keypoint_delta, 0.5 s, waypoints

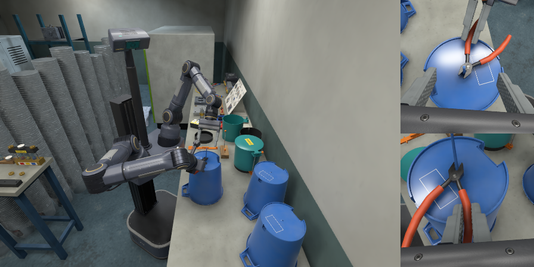R 4 649 722, 37 71 60, 88 -4 -48, 11. L 35 581 823, -17 77 -62, -97 0 26, 80. Base. Camera 908, 0 54 84, 100 0 0

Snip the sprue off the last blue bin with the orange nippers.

R500498502488506502510505489 L500500500500500500500500500
